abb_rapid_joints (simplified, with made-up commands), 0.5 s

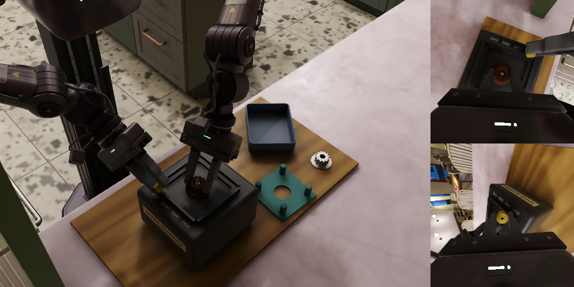R joints 108 61 -133 129 -17 -42 -163, 521 -163 169, 75 21 -63, -56 -31 -77, 25. L joints 102 12 -119 82 -33 15 -85, 564 -93 151, 15 -50 -86, -96 -28 0, 34. Torso joints 866. Base. Camera 1005 -466 904, -49 46 -74, 68 73 1
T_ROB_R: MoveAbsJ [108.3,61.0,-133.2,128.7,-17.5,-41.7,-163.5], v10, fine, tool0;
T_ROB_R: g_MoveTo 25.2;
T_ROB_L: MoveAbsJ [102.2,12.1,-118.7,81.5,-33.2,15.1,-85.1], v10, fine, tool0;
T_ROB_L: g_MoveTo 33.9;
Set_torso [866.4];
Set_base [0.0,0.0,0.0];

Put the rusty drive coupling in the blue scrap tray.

T_ROB_R: MoveAbsJ [106.8,60.3,-133.9,127.8,-15.3,-42.1,-164.9], v20, fine, tool0;
T_ROB_R: g_MoveTo 0.0;
T_ROB_L: MoveAbsJ [103.1,12.4,-118.2,81.9,-34.0,15.8,-84.8], v20, fine, tool0;
T_ROB_L: g_MoveTo 0.0;
